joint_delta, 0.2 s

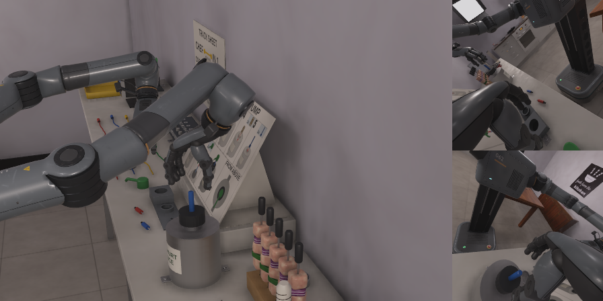R joints 94 27 -54 45 120 -112 -87, 605 -35 1057, 0 0 -100, -74 67 0, 68, tips 17 4 124, 27 88 125, 6 89 125, -16 89 121. L joints 69 80 -59 67 131 -101 -93, 547 432 973, 0 0 -100, 20 98 0, 62, tips 17 -7 124, 27 -86 125, 6 -86 125, -16 -86 121. Torso joints 572. Camera 418 -1247 1600, 20 91 -36, 97 -23 -3

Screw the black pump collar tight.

R500499500498500500500499t500500500i500500500m500500500r500500500 L457492499447488516453499t500500500i500500500m500500500r500500500
